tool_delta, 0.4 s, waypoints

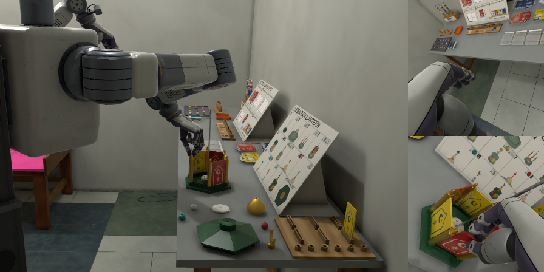R -26 416 1286, 5 99 -9, 100 -5 6, 0, tips 15 41 124, 24 54 126, 6 54 125, -10 42 56, -22 41 51. L -372 124 1497, 0 100 0, -63 0 -77, 96, tips 15 12 123, 21 -106 124, 4 -106 125, -13 -107 122, -28 -104 102. Base. Camera 528, 1 27 96, 100 -4 0

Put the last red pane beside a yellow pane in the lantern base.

R500499506t502518493i498491496m499492496r500500500l501500501 L500500500 B500500500
